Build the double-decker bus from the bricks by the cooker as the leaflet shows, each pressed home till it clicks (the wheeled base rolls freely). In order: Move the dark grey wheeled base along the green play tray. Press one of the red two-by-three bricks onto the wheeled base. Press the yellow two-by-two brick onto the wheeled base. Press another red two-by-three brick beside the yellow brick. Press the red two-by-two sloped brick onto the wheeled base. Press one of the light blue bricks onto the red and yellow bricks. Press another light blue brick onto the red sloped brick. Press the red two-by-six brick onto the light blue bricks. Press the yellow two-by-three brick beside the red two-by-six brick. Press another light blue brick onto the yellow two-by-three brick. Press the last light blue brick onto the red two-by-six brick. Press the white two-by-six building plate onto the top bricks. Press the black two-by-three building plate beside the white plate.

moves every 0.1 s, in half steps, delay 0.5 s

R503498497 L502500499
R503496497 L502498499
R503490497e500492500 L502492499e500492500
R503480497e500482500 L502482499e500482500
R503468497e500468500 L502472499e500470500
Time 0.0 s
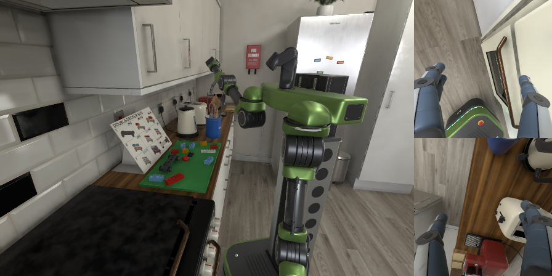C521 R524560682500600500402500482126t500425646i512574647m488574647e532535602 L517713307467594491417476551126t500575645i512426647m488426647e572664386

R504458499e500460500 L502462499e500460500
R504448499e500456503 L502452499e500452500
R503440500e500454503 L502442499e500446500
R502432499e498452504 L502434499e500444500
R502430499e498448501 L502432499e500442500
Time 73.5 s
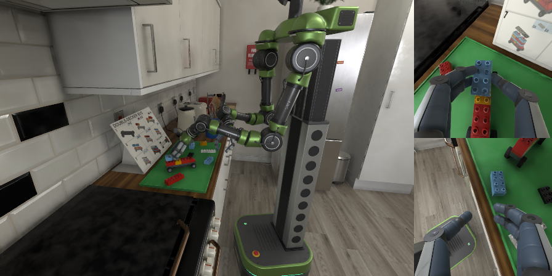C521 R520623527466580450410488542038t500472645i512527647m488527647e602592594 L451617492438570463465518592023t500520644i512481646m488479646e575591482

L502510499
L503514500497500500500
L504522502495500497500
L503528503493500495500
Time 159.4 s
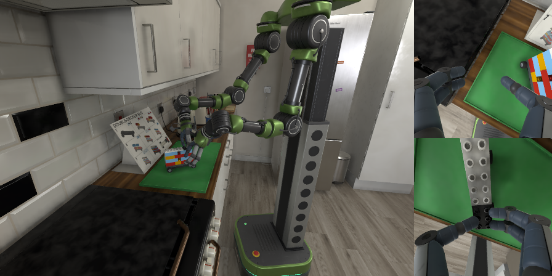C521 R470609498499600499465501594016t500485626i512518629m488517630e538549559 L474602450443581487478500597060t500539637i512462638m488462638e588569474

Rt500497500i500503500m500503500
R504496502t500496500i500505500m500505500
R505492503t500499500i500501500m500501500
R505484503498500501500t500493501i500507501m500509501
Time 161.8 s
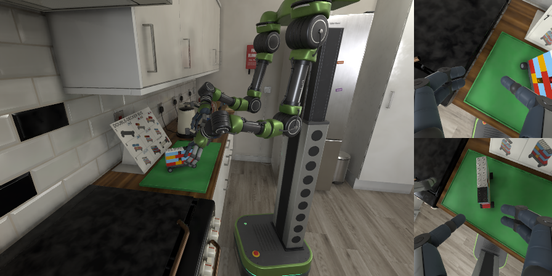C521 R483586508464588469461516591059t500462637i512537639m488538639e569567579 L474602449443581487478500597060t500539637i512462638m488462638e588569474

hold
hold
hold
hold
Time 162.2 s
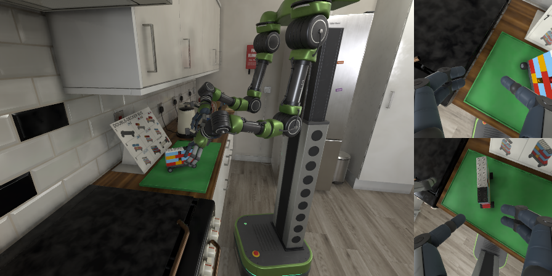C521 R483586508464588469461516591059t500462637i512537639m488538639e569567579 L474602449443581487478500597060t500539637i512462638m488462638e588569474

hold
hold
hold
hold
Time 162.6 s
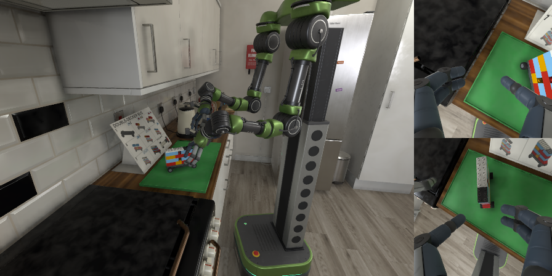C521 R483586508464588469461516591059t500462637i512537639m488538639e569567579 L474602449443581487478500597060t500539637i512462638m488462638e588569474

done
